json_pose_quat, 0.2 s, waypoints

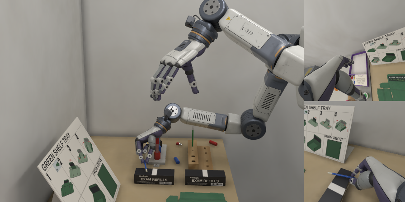R 531 -451 67, 25 48 -84, 90 -43 2, 0, tips 15 38 124, 17 54 126, 6 43 67, -10 41 60, -22 40 55. L 625 -9 452, 0 0 -100, -100 0 0, 96, tips 15 12 123, 21 -106 124, 4 -106 125, -13 -107 122, -28 -104 102. Base. Camera 1090 915 718, -38 -88 -27, -92 40 0
{"right": {"position": [0.531, -0.451, 0.067], "rotation": [0.142, -0.808, -0.516, -0.246], "gripper": 0.000, "thumb": [0.015, 0.038, 0.124], "index": [0.017, 0.054, 0.126], "middle": [0.006, 0.043, 0.067], "ring": [-0.010, 0.041, 0.060], "little": [-0.022, 0.040, 0.055]}, "left": {"position": [0.625, -0.009, 0.452], "rotation": [0.000, 0.707, -0.707, 0.000], "gripper": 0.096, "thumb": [0.015, 0.012, 0.123], "index": [0.021, -0.106, 0.124], "middle": [0.004, -0.106, 0.125], "ring": [-0.013, -0.107, 0.122], "little": [-0.028, -0.104, 0.102]}, "base": [0.000, 0.000, 0.000]}

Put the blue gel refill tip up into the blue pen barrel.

{"right": {"position": [0.531, -0.451, 0.085], "rotation": [0.143, -0.808, -0.517, -0.245], "thumb": [0.015, 0.043, 0.123], "index": [0.017, 0.048, 0.124], "little": [-0.021, 0.040, 0.055]}, "left": {"position": [0.625, -0.008, 0.452]}}
